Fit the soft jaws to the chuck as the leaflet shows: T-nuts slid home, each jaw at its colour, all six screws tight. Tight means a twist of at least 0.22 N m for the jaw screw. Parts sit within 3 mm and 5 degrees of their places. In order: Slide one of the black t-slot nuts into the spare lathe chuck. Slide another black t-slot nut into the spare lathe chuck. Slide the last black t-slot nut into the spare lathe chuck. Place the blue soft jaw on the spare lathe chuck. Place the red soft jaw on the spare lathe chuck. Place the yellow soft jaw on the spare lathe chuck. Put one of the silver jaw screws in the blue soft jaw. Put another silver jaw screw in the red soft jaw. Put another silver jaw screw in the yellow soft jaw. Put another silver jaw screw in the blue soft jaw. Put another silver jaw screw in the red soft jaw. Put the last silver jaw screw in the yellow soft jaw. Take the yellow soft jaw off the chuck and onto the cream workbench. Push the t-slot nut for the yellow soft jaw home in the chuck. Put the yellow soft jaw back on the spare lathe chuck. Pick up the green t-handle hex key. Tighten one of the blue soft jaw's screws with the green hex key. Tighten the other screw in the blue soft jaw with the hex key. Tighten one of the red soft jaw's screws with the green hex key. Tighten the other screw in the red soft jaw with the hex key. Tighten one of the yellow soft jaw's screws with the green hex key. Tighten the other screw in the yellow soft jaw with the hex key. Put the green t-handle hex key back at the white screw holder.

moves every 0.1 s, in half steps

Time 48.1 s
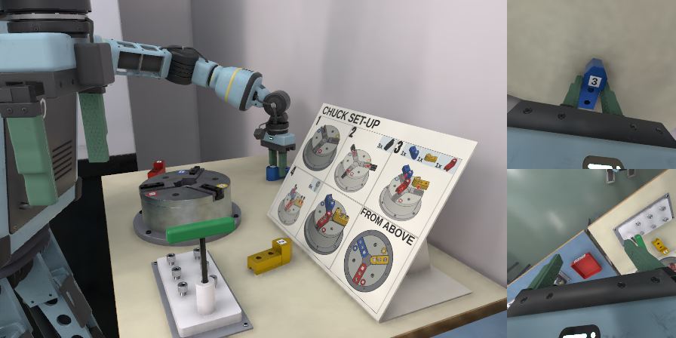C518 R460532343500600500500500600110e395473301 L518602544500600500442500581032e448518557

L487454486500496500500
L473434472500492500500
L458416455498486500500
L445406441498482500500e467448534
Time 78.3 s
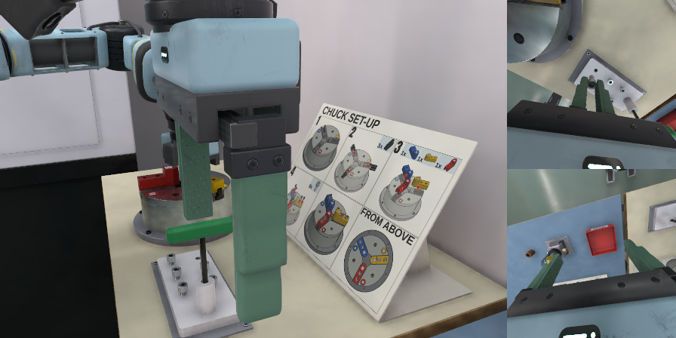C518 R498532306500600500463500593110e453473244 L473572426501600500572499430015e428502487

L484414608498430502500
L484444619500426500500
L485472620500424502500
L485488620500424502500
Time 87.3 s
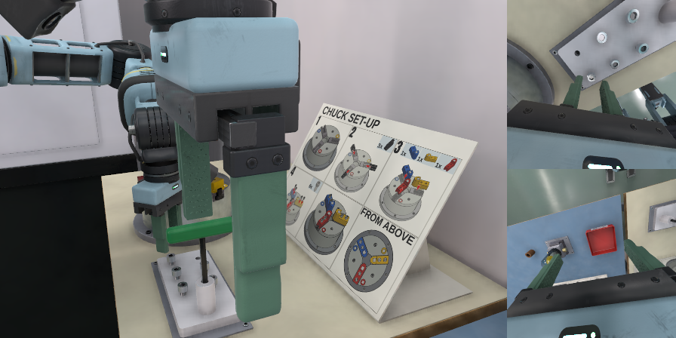C518 R498532306500600500463500593110e453473244 L462591414500600500460500408032e433514482

L500524500
L500526500
L500522500
L500514500
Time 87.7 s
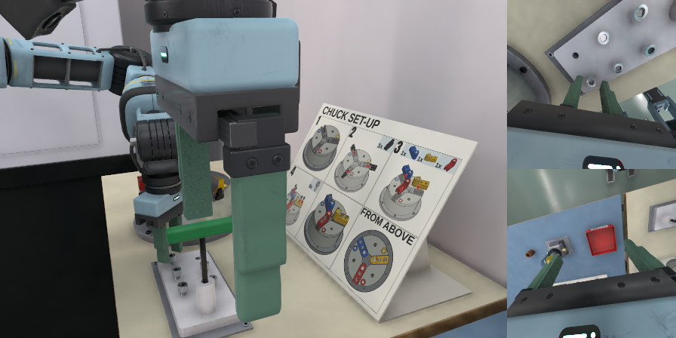C518 R498532306500600500463500593110e453473244 L462596414500600500460500408032e433517481

L500508500
L500504500500498500500
hold
L500500500500500500493
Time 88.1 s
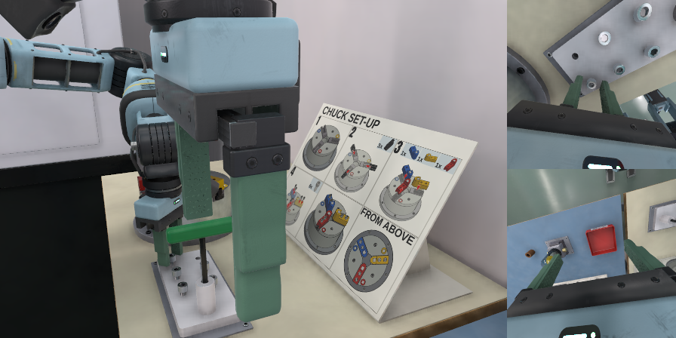C518 R498532306500600500463500593110e453473244 L462597414500600500461500408032e433518481

hold
hold
hold
L500500500500500500475
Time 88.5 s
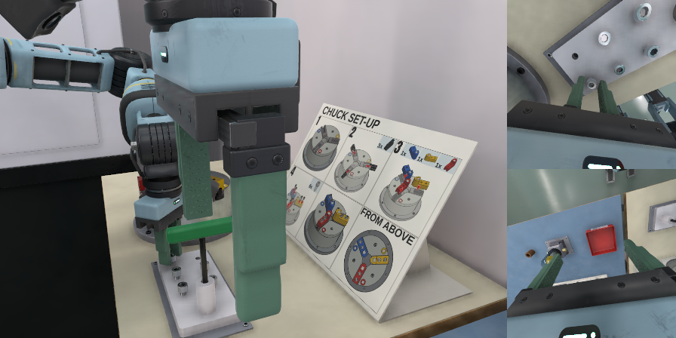C518 R498532306500600500463500593110e453473244 L462597414500600500461500408025e433518481

hold
hold
hold
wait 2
L500486500
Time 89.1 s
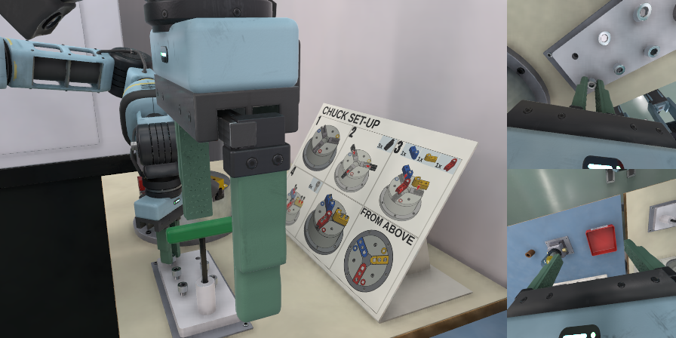C518 R498532306500600500463500593110e453473244 L462597414500600500461500408015e433518481

L500468500500498500500
L495438509500484500500
L491414520500464500500
L482398538500436500500e464442541
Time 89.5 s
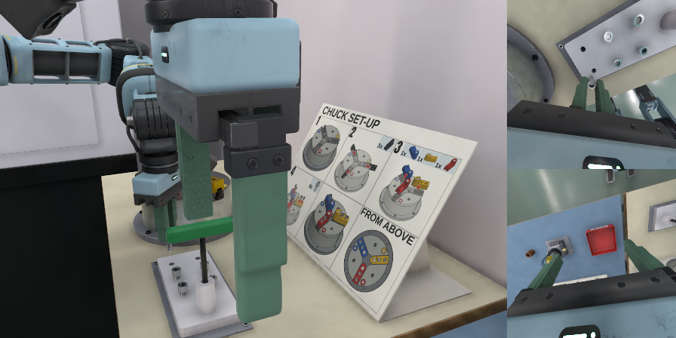C518 R498532306500600500463500593110e453473244 L461584416500600500474500404015e430512485

L471394556500414502500e446438552
L464412573498402502500e428450561
L458438586498398502500
L457466591500398502500
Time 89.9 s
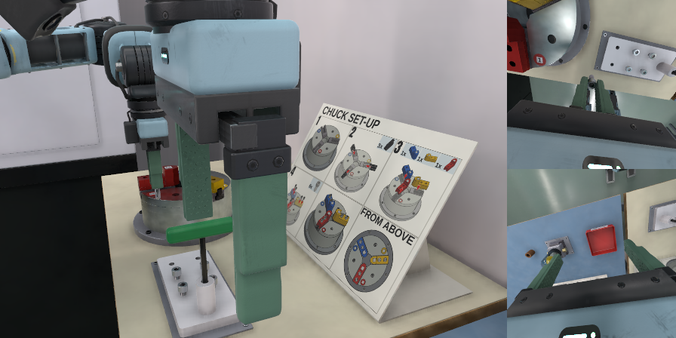C518 R498532306500600500463500593110e453473244 L454565431500600499543499410015e415501498

L457484593500398502500
L457496593500396500500
L459500590500398500500e397502536
L463500580500400502500e411500524
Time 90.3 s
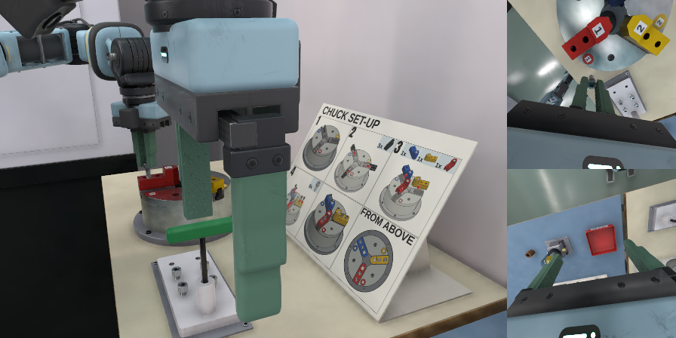C518 R498532306500600500463500593110e453474243 L445563452501600500595499467015e392501508

L469500564500406502500e427504515
L479500544500426500500
L488502526500450500500
L496500513500476502500
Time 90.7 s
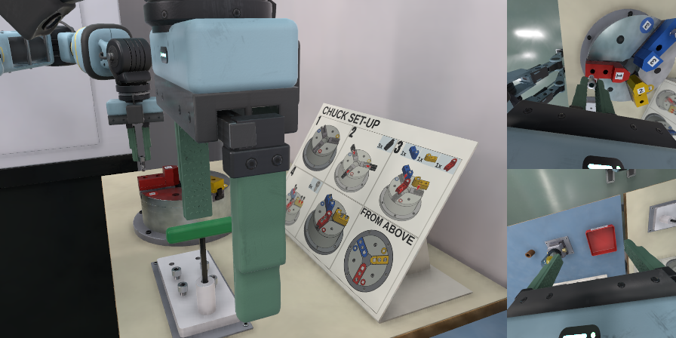C518 R498532306500600500463500593110e453473243 L439563462500600500597500524015e379502511

hold
L500500500500500500500
hold
L500500500
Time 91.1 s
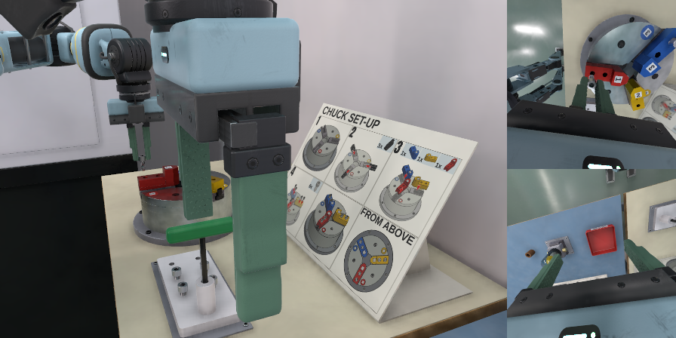C518 R498532306500600500463500593110e453473244 L439563463500600500596500527015e379502511

L502510500
L504520499
L504522499
L502520500
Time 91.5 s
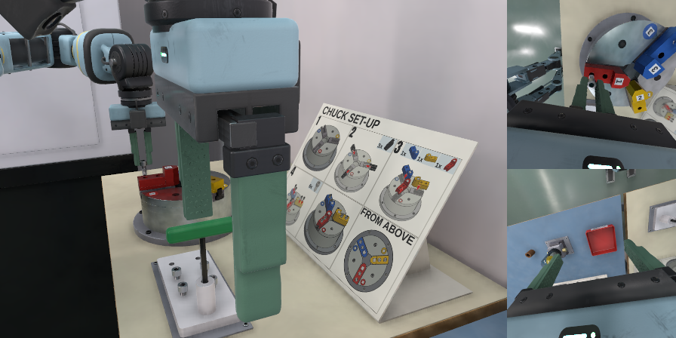C518 R498532306500600500463500593110e453473244 L440567463500600500596500526015e380504511

L500522500
L498524500
L500520500
L500514500
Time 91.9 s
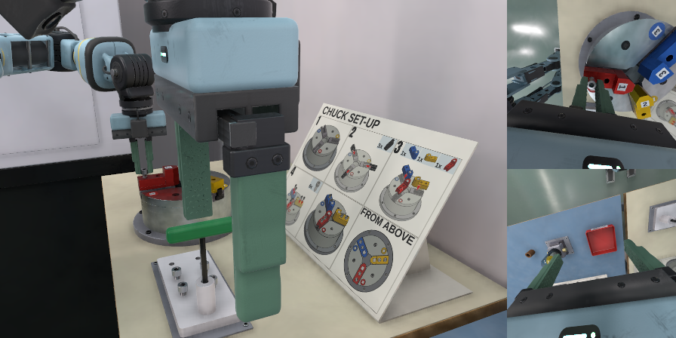C518 R498532306500600500463500593110e453473244 L440572463500600500596500526015e380506511

L500508500
L502504502502500498500
hold
hold
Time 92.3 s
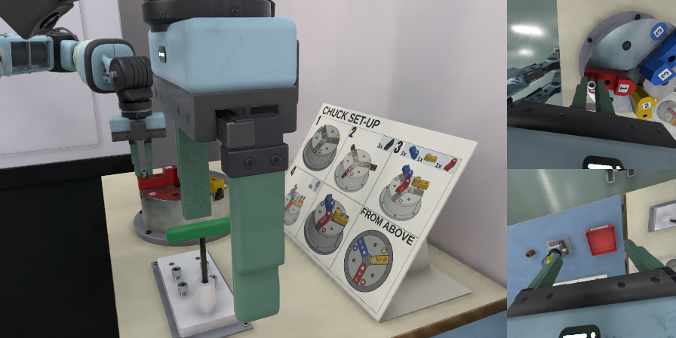C518 R497532306500600500463500593110e453473244 L439572463500600500596500526015e380506511

L502502502500548500500
L502502502500596500500e502494500
L502500502502612498500
L502500502502614498500
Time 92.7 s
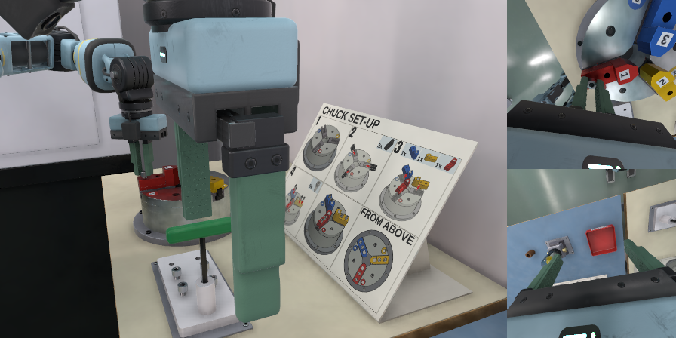C518 R497532306500600500463500593110e453473244 L439572463500600500595500470015e380505511

L504500501502616500500e502496500
L504500501502616500500
L504502501500614498500
L504502501500614498500e500496500
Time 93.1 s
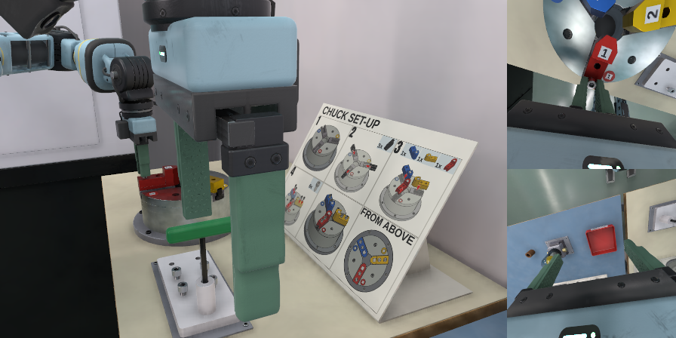C518 R497532306500600500463500593110e453473244 L439572463499600500538500408015e380505511

L504502501500616498500
L504502501502616498500
L504502501502614498500
L504502501500614498500e500494500
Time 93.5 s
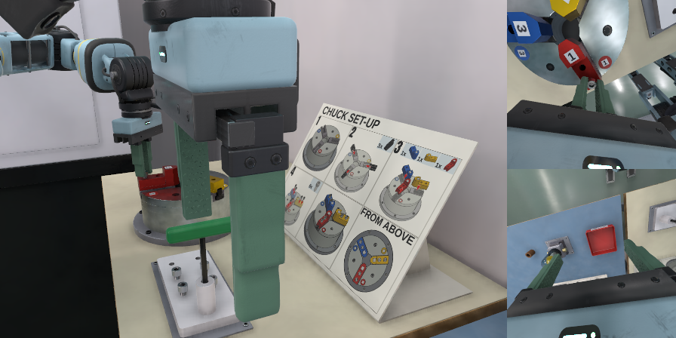C518 R497532306500600500463500593110e453473244 L439572463500600500454500411015e381505511

L504502501500614498500
L504502501502614498500
L504502501502616498500
L504500501502616498500e500494500
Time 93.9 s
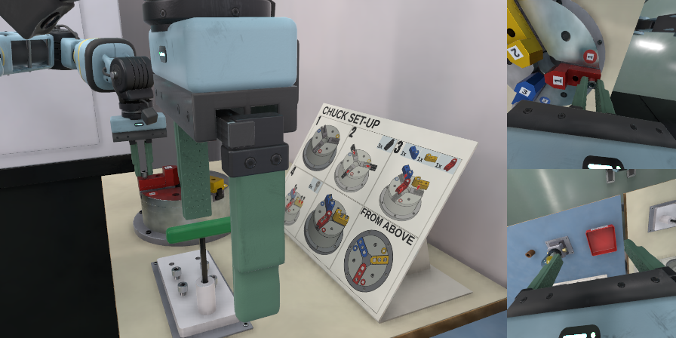C518 R497532306500600500463500593110e453473244 L439572463500600500402500479015e381504511

L504500501500614498500
L504500501502614498500
L504500501502616498500
L504500501502616498500e504494497
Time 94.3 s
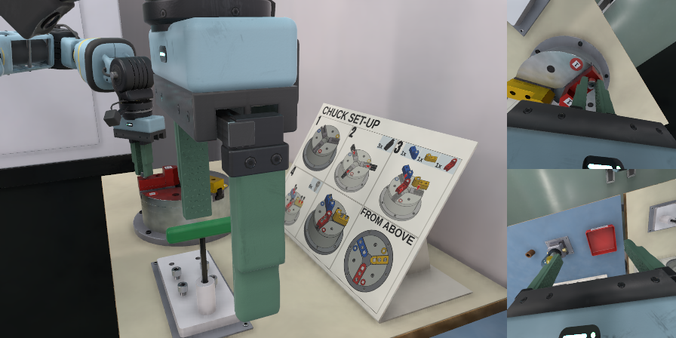C518 R497532306500600500463500593110e453473243 L439572463500600500421500561015e381504511

L504500501500614500500
L504500501500614500500
L504502501502616498500e500496500
L504502501502608498500
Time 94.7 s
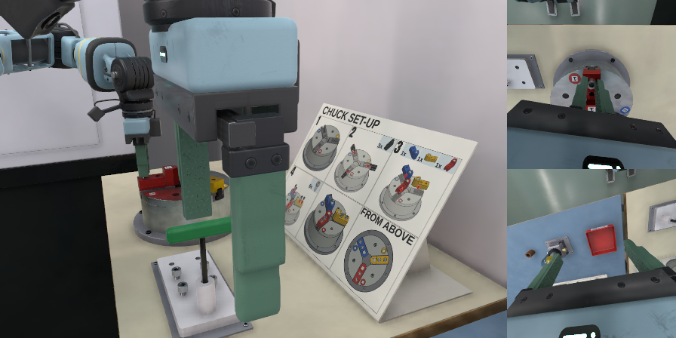C518 R497532306500600500463500593110e453473244 L440573463500600500496500600015e381503511

L505500503500566498500
L505500503500522498500
L504500501502504498500
hold
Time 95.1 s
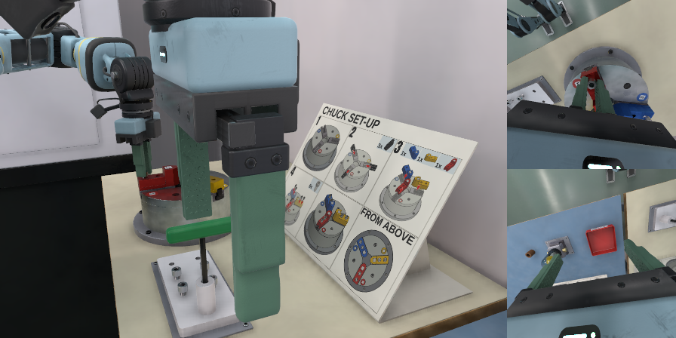C518 R497532306500600500463500593110e453473244 L440573463500600500525500597015e381503511

L504500501500500498514
L502500502500500498512
L498500500502500500509
hold
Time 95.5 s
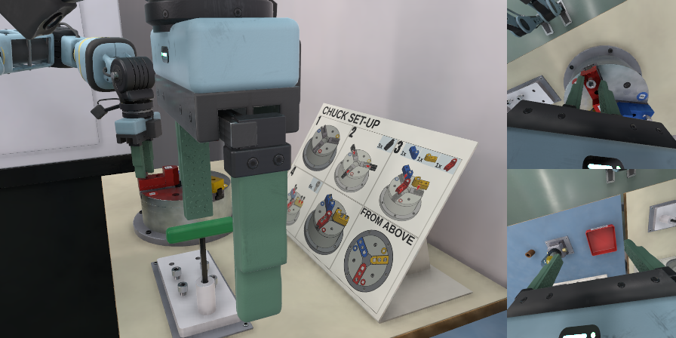C518 R498532306500600500463500593110e453473244 L440573463500600500525500597029e381503511

L498496500500500500500
L500484500
L502472498500498500500
L505468493500484500500
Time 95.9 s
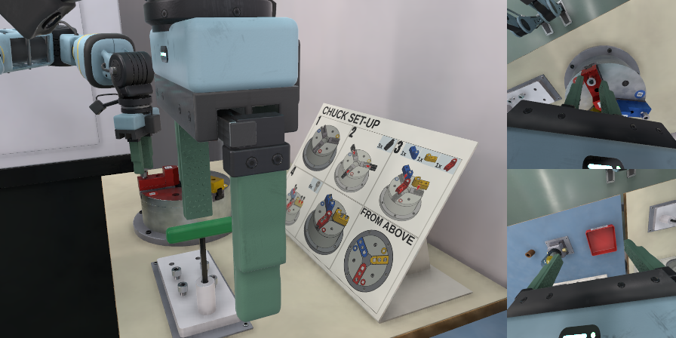C518 R498532306500600500463500593110e453473244 L440569463500600500525500597029e380502511

L510468486500466500500
L519484472498440500500e535486494
L529502458498420500500e557488488
L537514447500412500500
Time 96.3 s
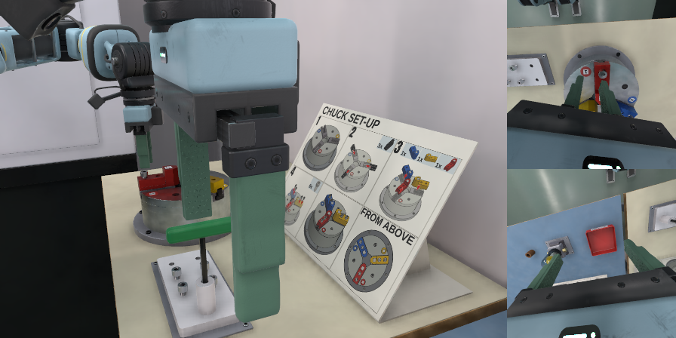C518 R497532306500600500463500593110e453473244 L444566457500600500482500598029e388499509

L542520440500410500503
L544530436498410500500
L547536433498408500500e587512462
L549542431500406500500e588516456
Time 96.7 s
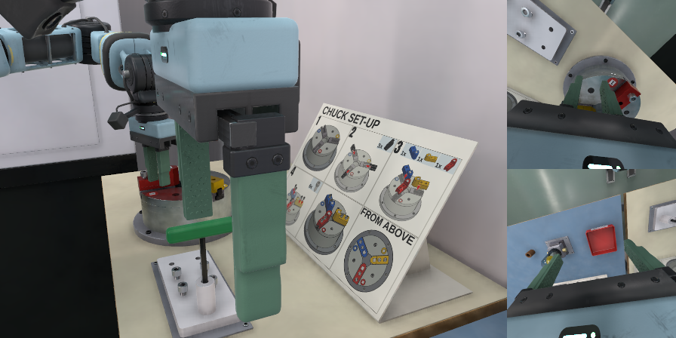C518 R498532306500600500463500593110e453473244 L453572443499600500423500564032e407501502

L551546430500406498500e585526451
L550548428500404498500e580534447
L550544426500400498500e575534442
L552538426498398498500e568534437
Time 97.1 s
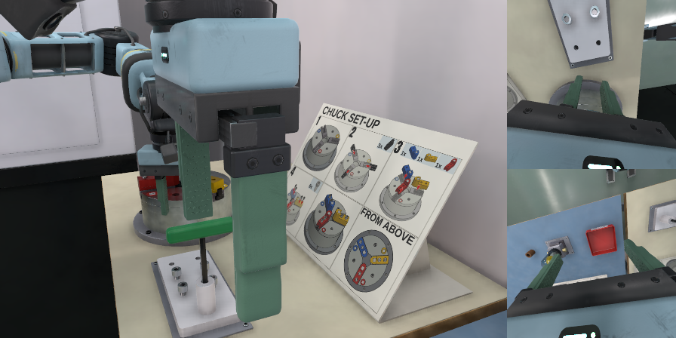C518 R498532306500600500463500593110e453473244 L465582427500600501400500496032e426507490

L552534426498398498500e562534434
L549528431500400500500
L542522440500400500500
L532516454500410498500
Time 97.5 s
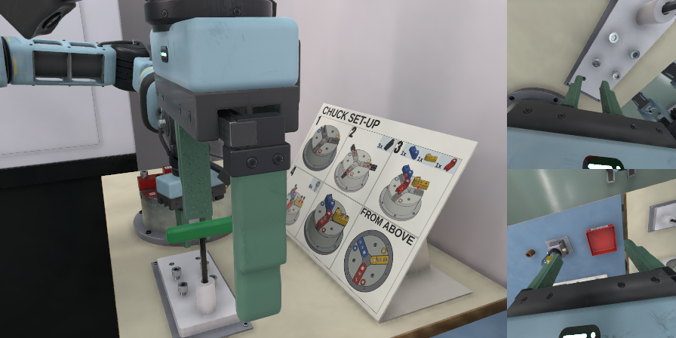C518 R498532306500600500463500593110e453473244 L475589411499600500432500427032e438515476

L519510472500434498500
L512506486500460498500
L505504493500482498500
hold
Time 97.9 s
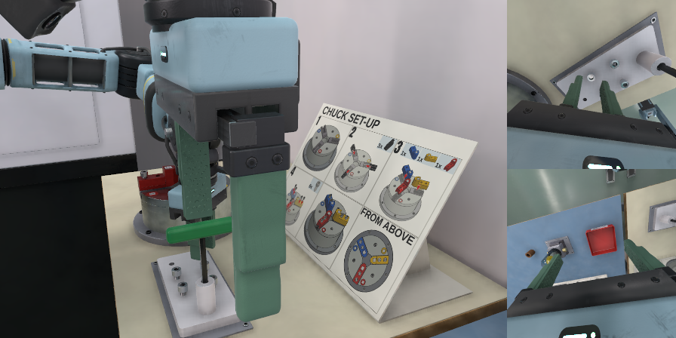C518 R498532306500600500463500593110e453473244 L478590407500600500461501408032e440517471

hold
hold
hold
L500510502
L500520502
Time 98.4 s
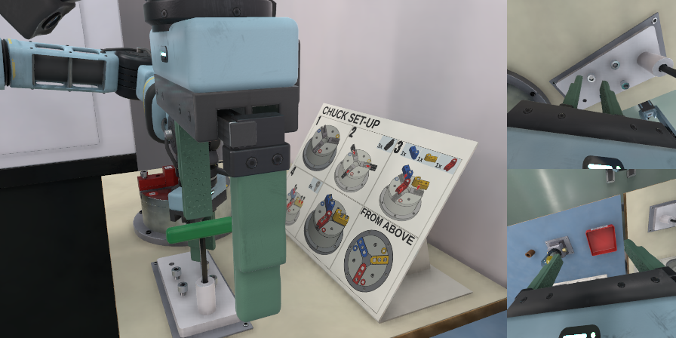C518 R498532306500600500463500593110e453473243 L478592407501600500461501408032e440518472

L500526500
L500526500500502500500
L498520500
L500514500
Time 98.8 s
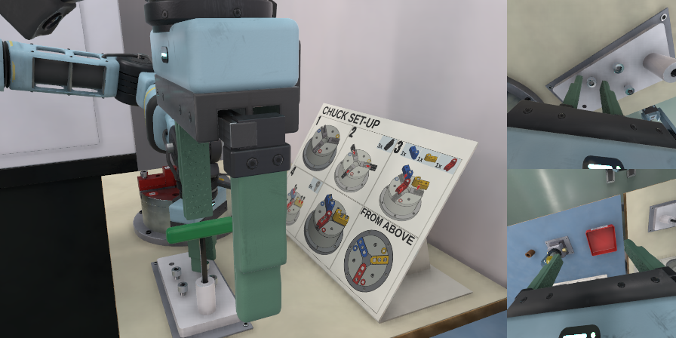C518 R498532306500600500463500593110e453473243 L478597407500600500460501408032e440521471

hold
hold
L500500500500500500492
hold
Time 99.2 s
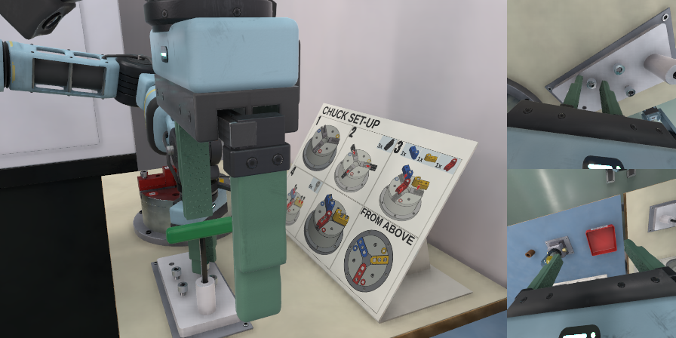C518 R498532306500600500463500593110e453473243 L478597407500600500460501408025e440521471

hold
hold
L500500500500500500476
hold
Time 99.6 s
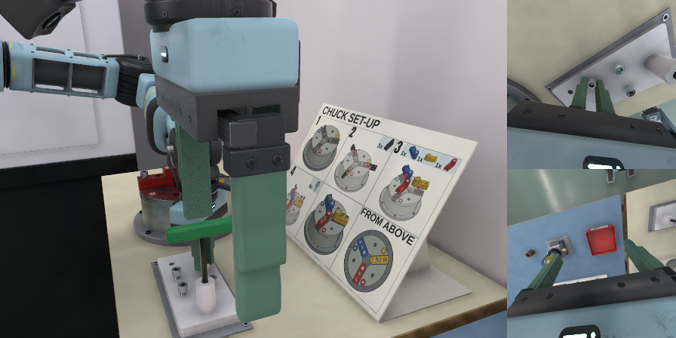C518 R498532306500600500463500593110e453473243 L478597407500600500460501408015e440521471

hold
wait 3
L500486500
L500468502500496500500
L499442508498480500500
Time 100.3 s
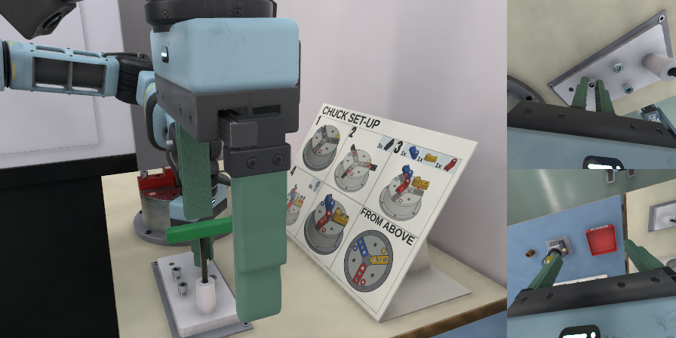C518 R498532306500600500463500593110e453473243 L478594407501600500461501408015e440519471

L500422520498460502500
L499408539500432502500e482448534
L498406557500408500500e471446544
L501418575500398500500e460454552
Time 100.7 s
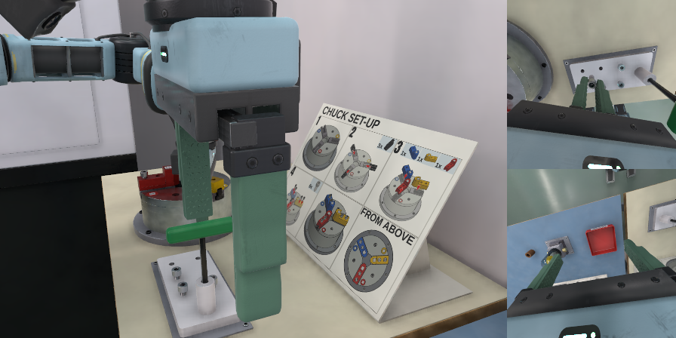C518 R498532306500600500463500593110e453473243 L478575415501600500510500400015e435509479

L499436587498396502500
L500454593498394502500
L500472595500394502500
L500486593500394500500
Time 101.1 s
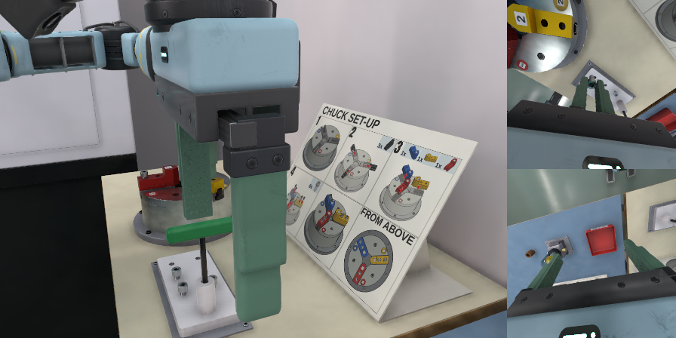C518 R498532306500600500463500593110e453473244 L478564436500600499579500439015e424504491

L502494591500396500500
L502498581500396500500e460494527
L500500567500400502500e469492520
L500498545500422502500
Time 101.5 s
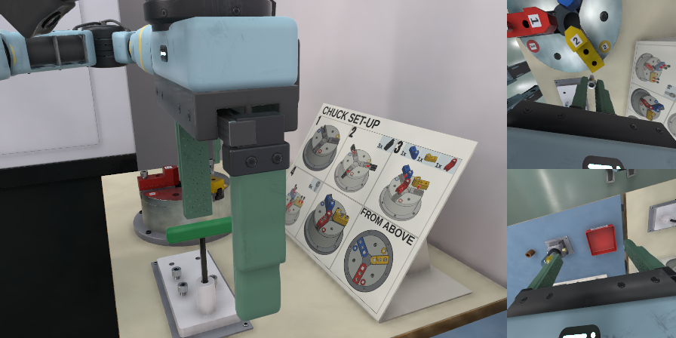C518 R498532306501600500463500593110e453473244 L478563454500600500599500513015e415503498

L500502524500448500500
L500500510502476500500
L500500502500494500500
hold
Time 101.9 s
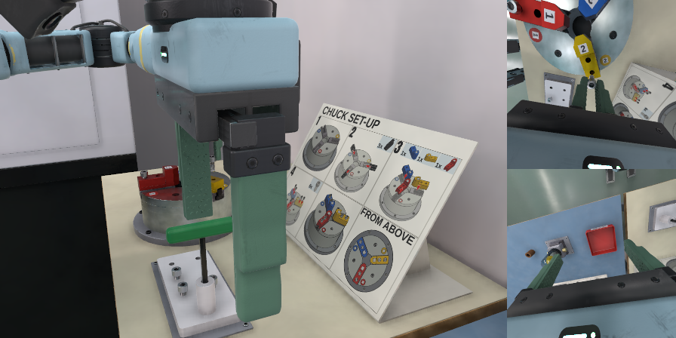C518 R498532306500600500463500593110e453473244 L478563457500600500593500537015e414503499

L500500500500500500500
hold
L500500500
L500510502
L500520502
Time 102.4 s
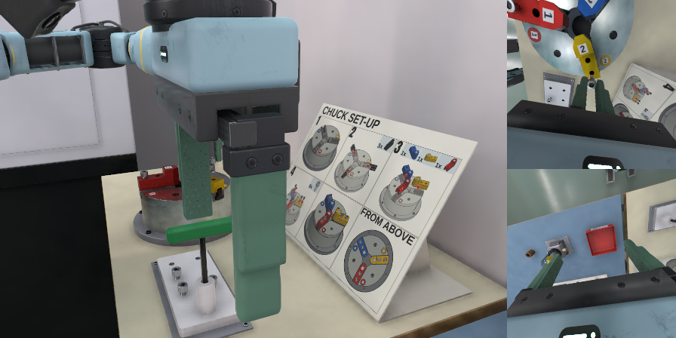C518 R498532306500600500463500593110e453473244 L478565457500600500593500537015e414504499

L500522502
L500522502
L500524500
L500524500
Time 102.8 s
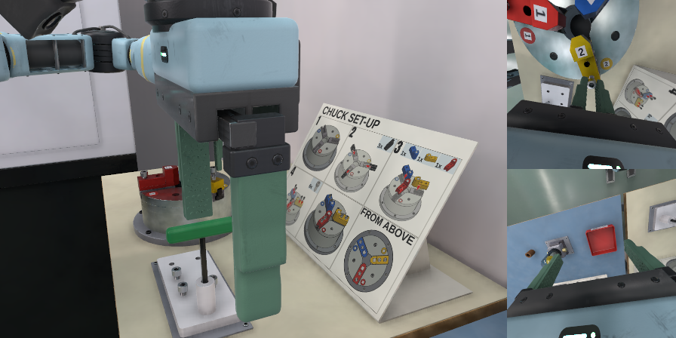C518 R498532306500600500463500593110e453473244 L478570457500600500593500537015e414506499

L500520500
L500516500
L500508500
hold
hold
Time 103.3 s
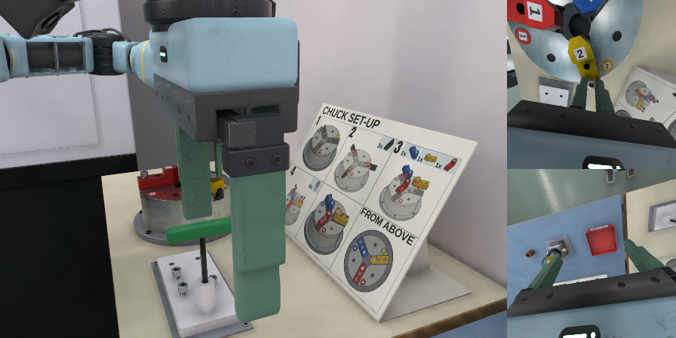C518 R497532306500600500463500593110e453473244 L478572457500600500593500537015e414508499

L500502500500548500500
L500500500500596500500
L500500500502612500500e500494502
L500500502502614500500
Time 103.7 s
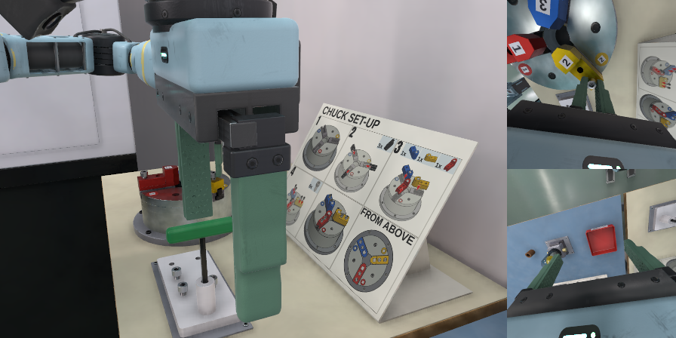C518 R498532306500600500463500593110e453473244 L478572457500600500598500480015e414507499

L500500500500614500500
L500500500500614500500
L500502500502614498500e498496500
L500502500502612498500
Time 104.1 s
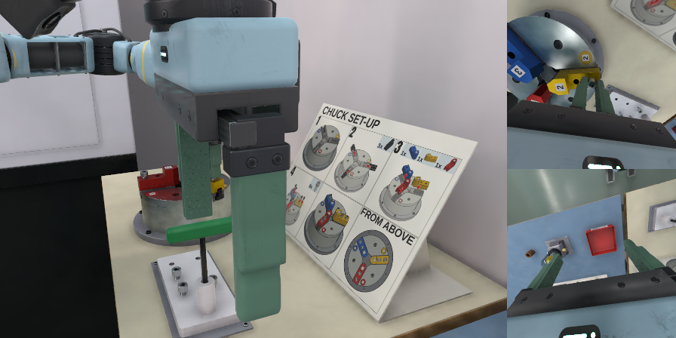C518 R498532306500600500463500593110e453473243 L479572457500600500547500412015e414507499

L498502500500612500500
L498502500500614502500
L500502502502614500500e502496500
L500502500500614500500
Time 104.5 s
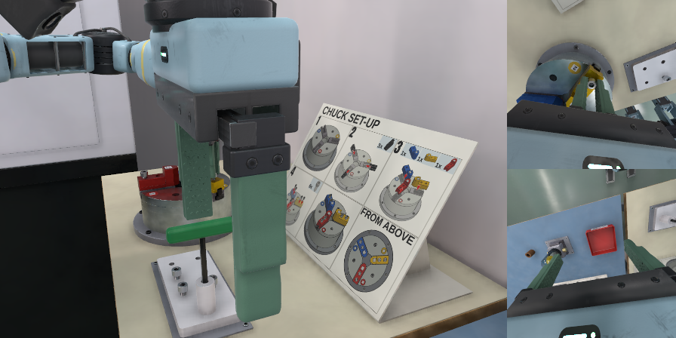C518 R498532306500600500463500593110e453473244 L478572458500600500463500407015e414507499

L500502500500614500500
L500502500500614500500
L500502500502614500500e500496500
L500502500502614500500
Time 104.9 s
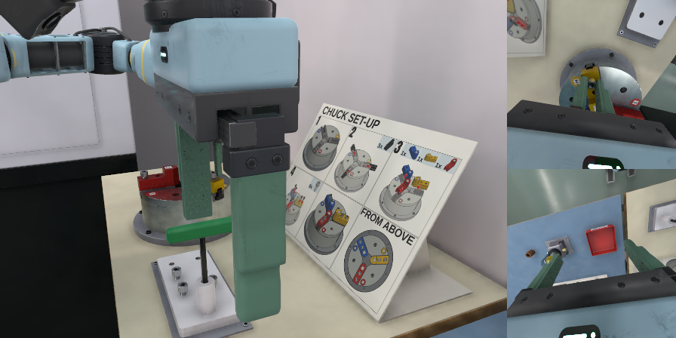C518 R498532306500600500463500593110e453473244 L478572458500600500405500468015e414506499

L500502500500614500500
L500502500500614500500
L500502502500614500500e500496500
L500502502502614500500
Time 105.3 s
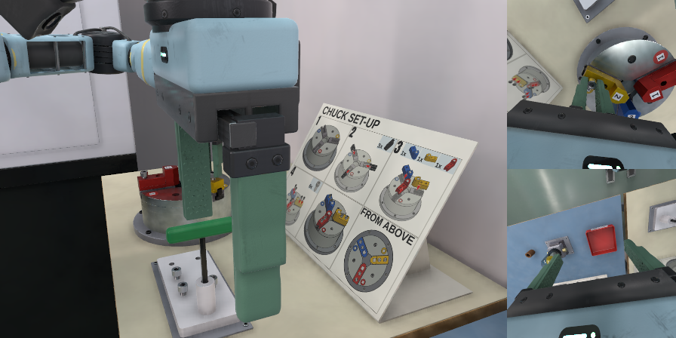C518 R498532306500600500463500593110e453473243 L478572458500600500415500553015e414506499

L500502500502614500500
L500502500502612500500
L500502500500612500500
L500502500500606500500e500496498
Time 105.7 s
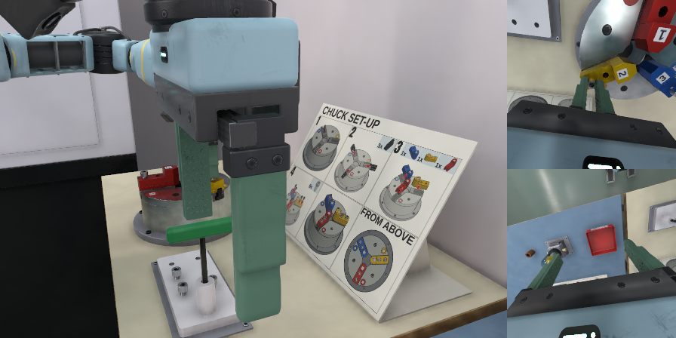C518 R498532306500600500463500593110e453473243 L478572458500600500485500599015e414507499

L500502500502566500500
L500502500502522500500
hold
hold
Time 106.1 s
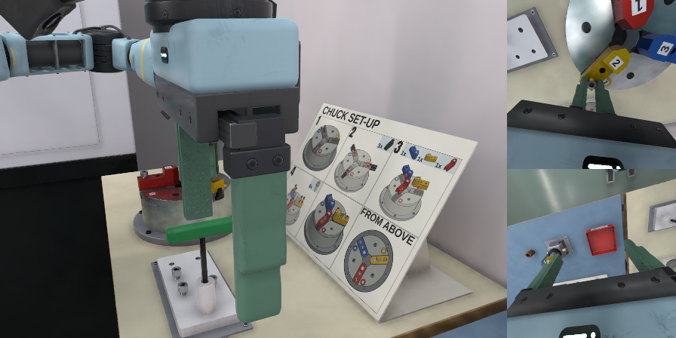C518 R498532306500600500463500593110e453473244 L478572458500600501515499599015e414506499

L500500500500500500514
hold
L500498500
L500496500
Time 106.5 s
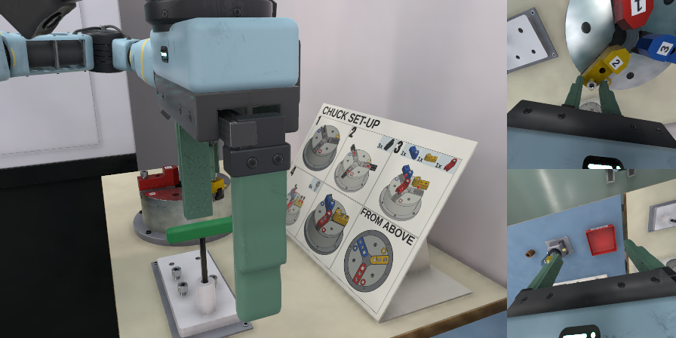C518 R498532306500600500463500593110e453473244 L478572458500600501515499599029e414506499

hold
L500498500
L500490500
L500478498
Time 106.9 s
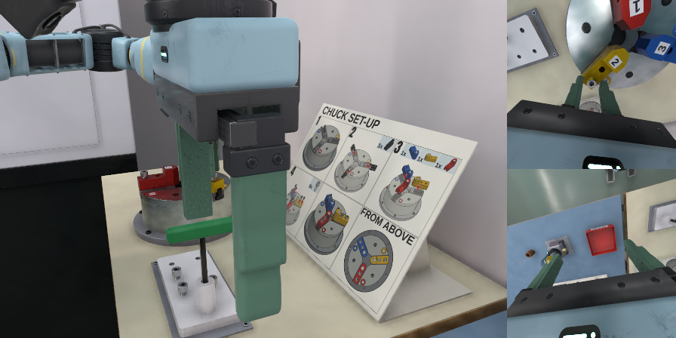C518 R498532306500600500463500593110e453473244 L478570458500600501515499599029e414505499

L499468492498496500500
L495466481498490502500
L491476461500480502500
L487494439500468500500
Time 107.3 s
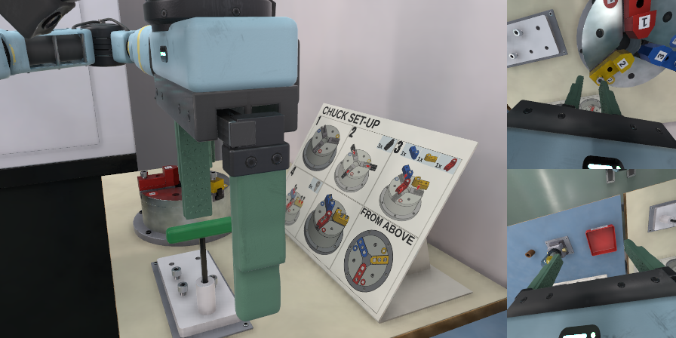C518 R498532306500600500463500593110e453473244 L477564451500600500503500600029e415502498

L484510418500456500500
L481522404500448500503
L480544398500444500500e550514463
L478564396500440500500
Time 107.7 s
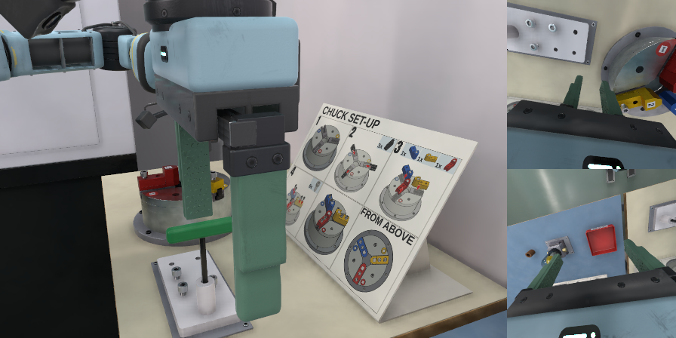C518 R498532306500600500463500593110e453473244 L472572430500600501463499593032e424504491

L478574396498440500500
L480574398498442500500
L482564410500450500500
L485550425500458500500
